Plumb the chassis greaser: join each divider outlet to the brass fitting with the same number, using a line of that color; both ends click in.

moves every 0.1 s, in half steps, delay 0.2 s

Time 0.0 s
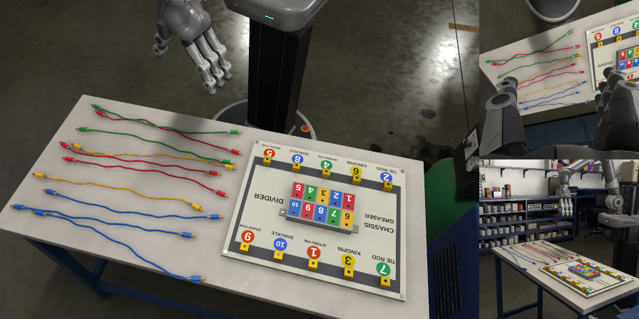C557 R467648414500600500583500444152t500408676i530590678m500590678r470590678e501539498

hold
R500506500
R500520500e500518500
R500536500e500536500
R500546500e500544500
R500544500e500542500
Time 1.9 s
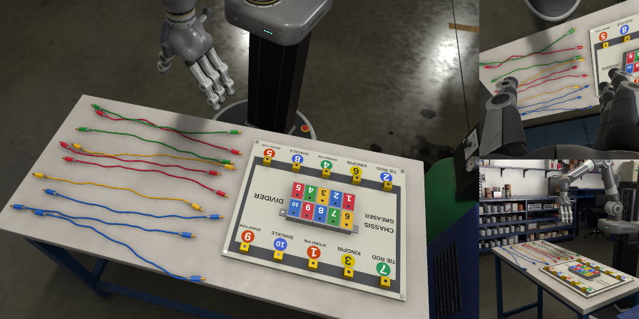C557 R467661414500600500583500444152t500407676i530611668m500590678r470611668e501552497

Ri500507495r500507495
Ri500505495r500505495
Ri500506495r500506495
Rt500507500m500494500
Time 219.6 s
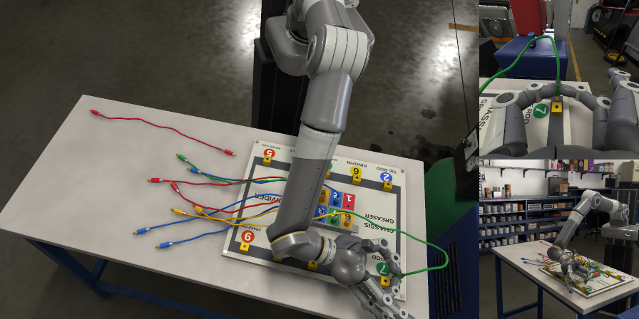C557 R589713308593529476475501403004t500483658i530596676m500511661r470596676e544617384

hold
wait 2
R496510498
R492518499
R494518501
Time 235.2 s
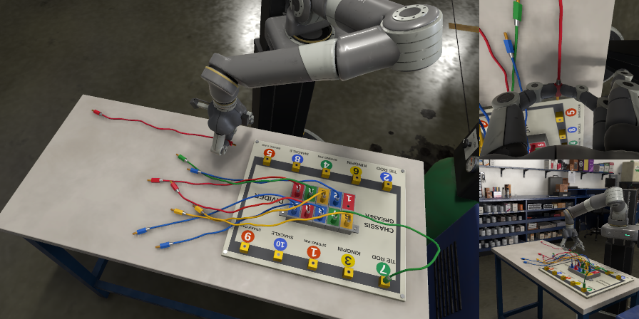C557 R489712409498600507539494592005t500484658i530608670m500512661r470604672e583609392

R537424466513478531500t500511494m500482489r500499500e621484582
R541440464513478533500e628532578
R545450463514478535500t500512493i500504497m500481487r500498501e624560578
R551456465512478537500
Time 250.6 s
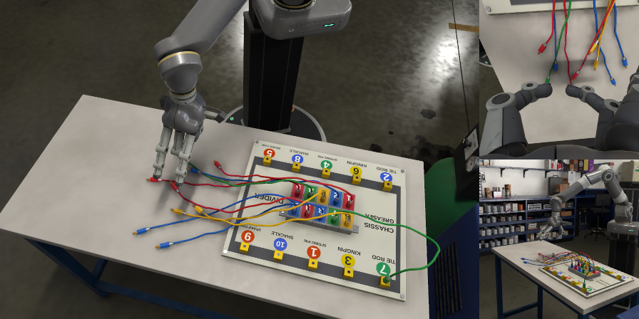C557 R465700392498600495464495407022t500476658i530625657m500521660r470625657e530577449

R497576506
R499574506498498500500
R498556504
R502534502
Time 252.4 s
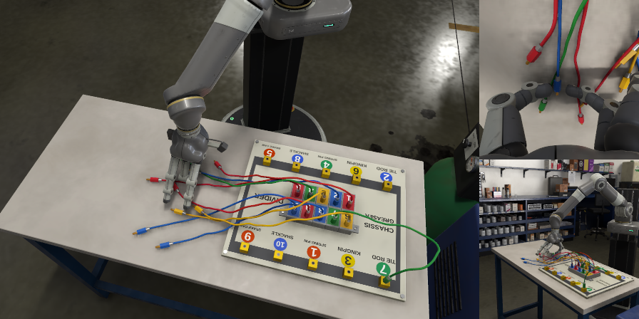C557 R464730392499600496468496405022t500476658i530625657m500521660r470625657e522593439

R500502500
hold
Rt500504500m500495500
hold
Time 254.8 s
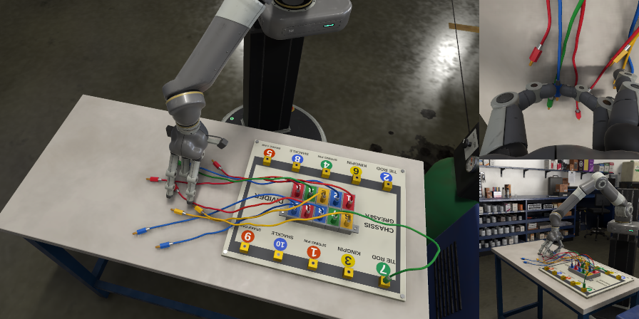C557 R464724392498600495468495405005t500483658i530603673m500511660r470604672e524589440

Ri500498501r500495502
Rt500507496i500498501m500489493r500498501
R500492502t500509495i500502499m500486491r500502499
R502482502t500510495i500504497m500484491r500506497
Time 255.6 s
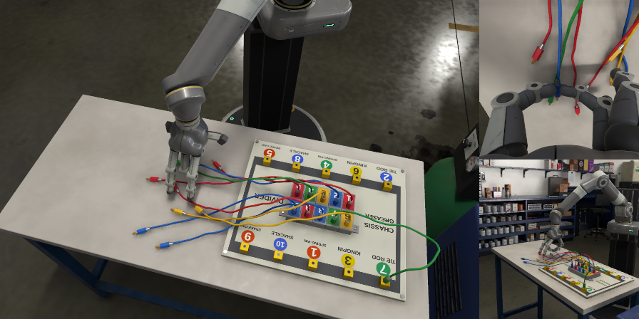C557 R465717392498600495468495405004t500483658i530602673m500511660r470603673e525585443

R525422493497500494500t500512493m500481488
R533422491497500492500i500499501m500480487r500499500
R541424488499500490500
R549424485499498488500t500513492i500498501m500479486r500498501
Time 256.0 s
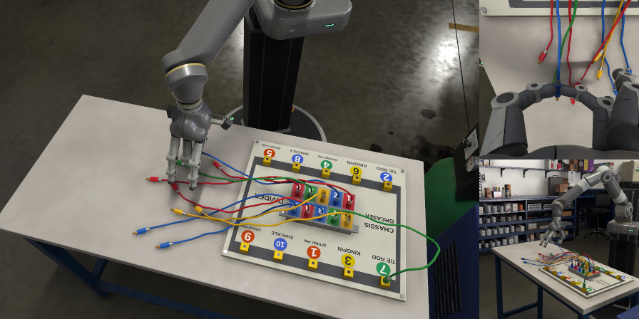C557 R470700390502600493468494405004t500483658i530603672m500511660r470603672e530576451

R545432485497498488500
R537444486497500490500t500514492i500497501m500478485r500498502
R527460489499500492500
R517474494t500515491i500497501m500476484r500497502e509494505
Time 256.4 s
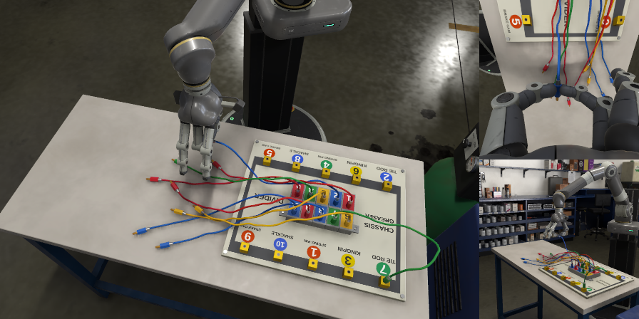C557 R481684387510599491468494405004t500483658i530600673m500511660r470601673e532569458

R510488497500500498500e508498501
R504496500500500498500t500516490i500498501m500475482r500497501
Ri500498501r500497501
hold
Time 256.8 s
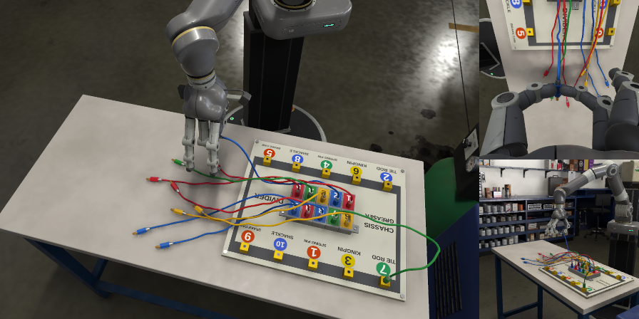C557 R483681387511599491468495405004t500484658i530598674m500511661r470598675e534568458

Ri500498502r500498501
hold
hold
hold
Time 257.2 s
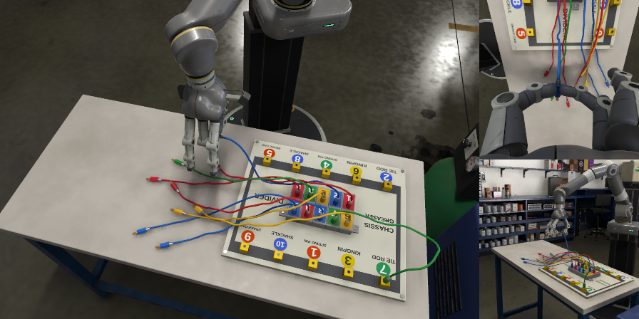C557 R483681387512599491468495405004t500484658i530596676m500511661r470596676e533568458

R514494497498500498500
R530486495497500494500
R550476493495498486500
R565468491488498477500
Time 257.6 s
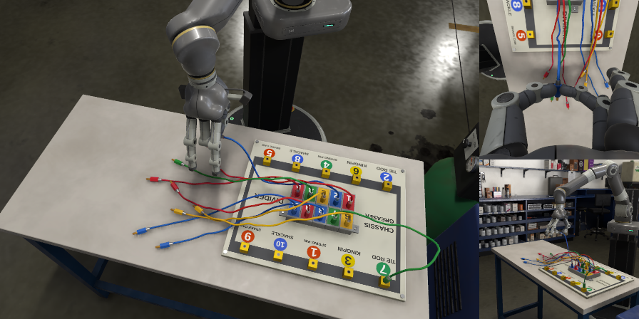C557 R486680386513599490468495405004t500484658i530596676m500511661r470596676e534567460

R583460489482498466500
R597458490477496456500
R604466493473494449500
R604478499472494445500
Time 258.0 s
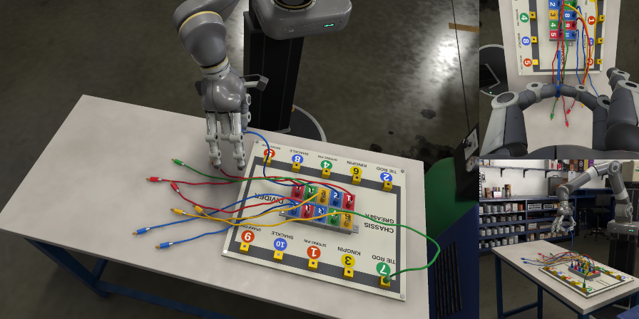C557 R504672383536591478469490406004t500484658i530596676m500511661r470596676e532562467

R607494505470498443500
R610508513468502443500e475508495
R615518518468508445500
R617524520469516449500
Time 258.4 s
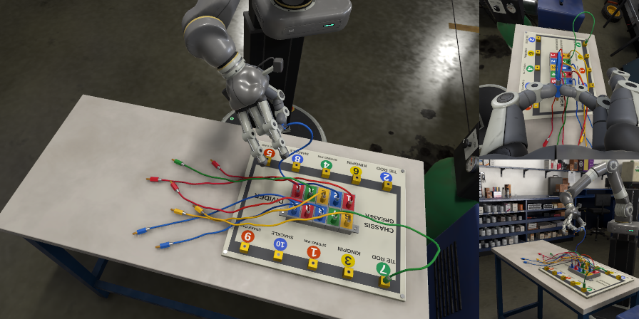C557 R529669384569562462465482408004t500484658i530596676m500511661r470595676e526561470

R613532522469524457500
R609538521472528467500
R606548517482532480500
R604556515491534489500
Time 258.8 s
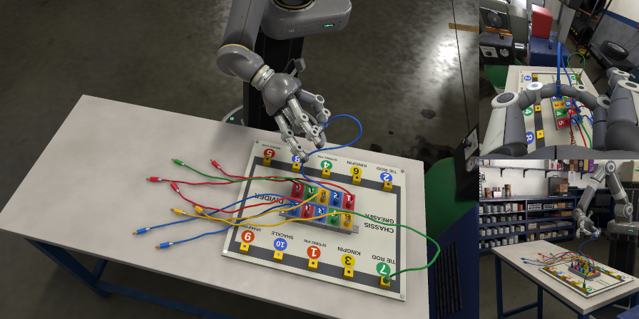C557 R557676388574525437442476422004t500484658i530596676m500511661r470595676e523566464

R600562516495534494500
R596566514500534498500
R594568512502532500500
R594568510500528502500
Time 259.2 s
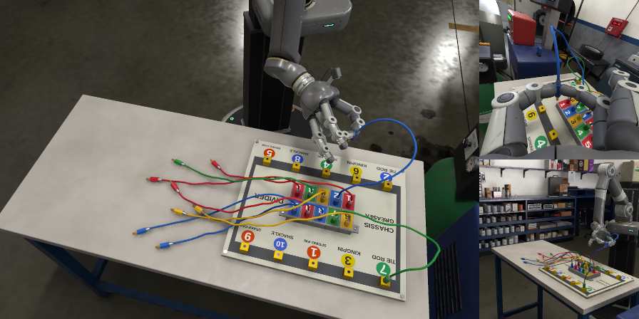C557 R576687390559520422425476438004t500484658i530596676m500511661r470595676e533575451

R586562499500520502500
R577554486502512500500
R563542469502506500500m500474481r500499500
R552536454
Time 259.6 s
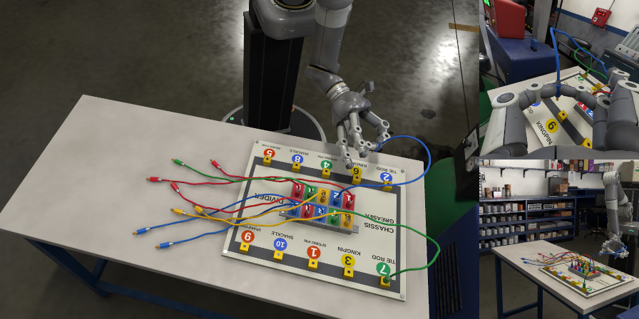C557 R594701389546520413417476450004t500484658i530596676m500511661r470595676e549589439

R541532449
R533528452
R522526463
R514526476
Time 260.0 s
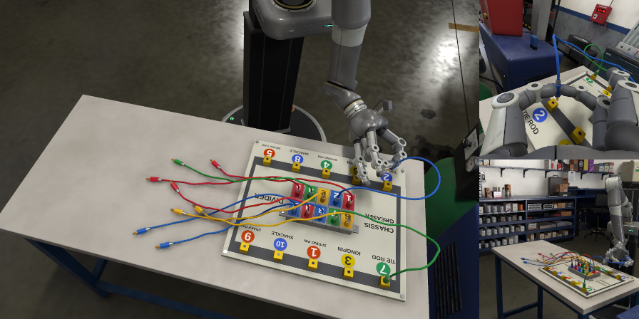C557 R604708379545521413416476451004t500484658i530596676m500511661r470594676e555597435

R507520487
R502514496
R500508500
hold
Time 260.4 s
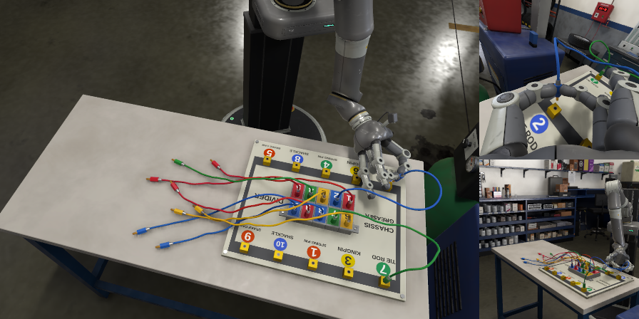C557 R606713375545521413416476451004t500484658i530596676m500511661r470594676e556601433

hold
hold
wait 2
R496510502e497512494
R495520507e495522488
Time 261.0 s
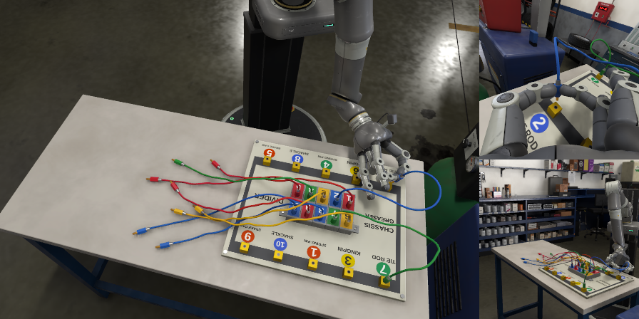C557 R606713375545521413416476451004t500484658i530596676m500511661r470594676e556602433

R494520505
R496514500
R496512502
R496510502
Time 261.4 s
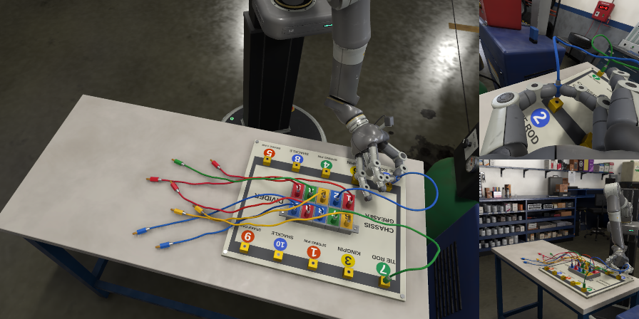C557 R605717376545521413416476451004t500484658i530596676m500511661r470594676e555606431

R494506503
R492504503
R488504503
R486506503
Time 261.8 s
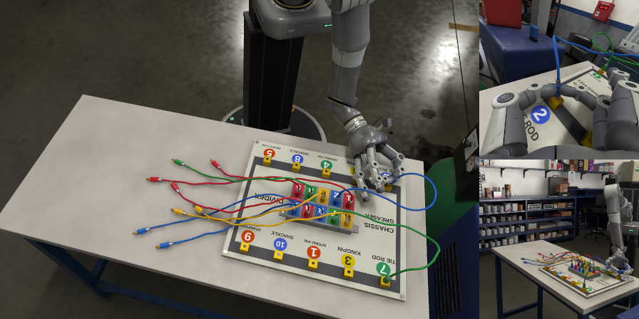C557 R605718376545521413416476451004t500483658i530596676m500511661r470594676e556607430

R484508504
R482510504
R486508501
hold
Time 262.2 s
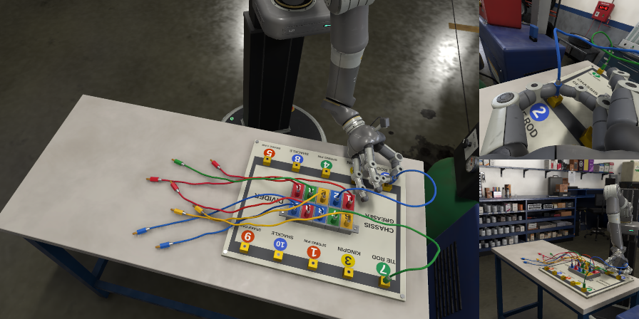C557 R603719377545521413416476451004t500482660i530596676m500510660r470594676e555608430

R492504501
hold
hold
hold
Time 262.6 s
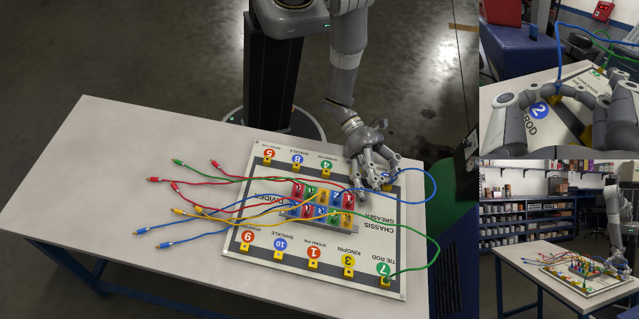C557 R603719377545521413416476451004t500482660i530596676m500510660r470594676e555608430

hold
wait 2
R494502501t500516489m500478484
R496502500t500508495m500489494
R496500500t500499500m500499500
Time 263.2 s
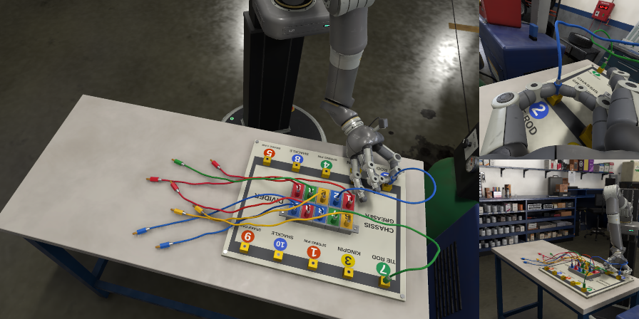C557 R603719377545521413416476451004t500482660i530596676m500510660r470594676e555608430

Rt500498500m500502500
Rt500497500m500503500
R500498500t500496500m500504500
R502494500t500496499i500511494m500507500r500511494
